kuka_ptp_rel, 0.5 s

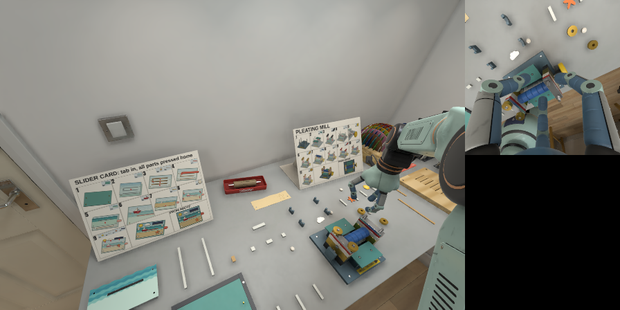R joints 36 21 90 6 61 97, 410 -298 171, 0 0 -100, -71 -70 0, 46, tips 0 -31 147, 27 15 146, -26 16 146. Torso joints 227. Base. Camera 62 201 668, 79 -8 -60, -10 -100 0

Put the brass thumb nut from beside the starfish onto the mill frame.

PTP_REL {A1 3.83, A2 16.48, A3 -25.13, A4 0.16, A5 9.08, A6 -34.28}
GRIP(46.3)
